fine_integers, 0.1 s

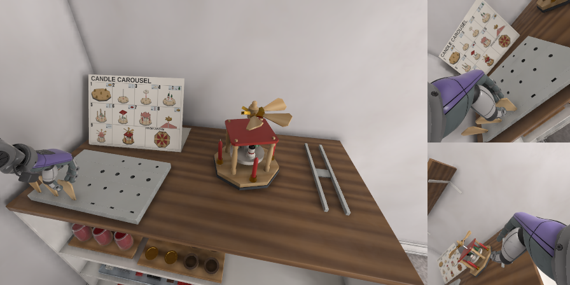R 437 -456 1020, 32 93 -18, 95 -33 1, 15, tips 15 26 125, 15 68 126, 7 43 74, -10 41 66. L 480 492 900, -2 21 -98, -100 7 3, 19, tips 15 -30 124, 23 -64 125, 6 -64 125, -10 -40 66. Base. Head 9 36. Camera 177 13 1315, 80 12 -59, 15 -99 0
43680,-45578,101970,-16009,-11490,-13429,1511,1499,2567,12471,1516,6820,12584,663,4336,7377,-1006,4062,6575,48040,49175,90005,-20362,21997,2516,1894,1475,-2970,12414,2334,-6354,12509,636,-6374,12544,-972,-4013,6595,0,0,0,1549,6330

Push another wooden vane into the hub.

43659,-45584,101969,-16008,-11489,-13429,1504,1500,2523,12470,1502,6799,12578,654,4345,7355,-1004,4064,6520,48053,49309,88535,-20366,21980,2488,1908,1470,-3035,12426,2359,-6407,12522,613,-6432,12514,-971,-4013,6626,-1,3,0,1551,6330
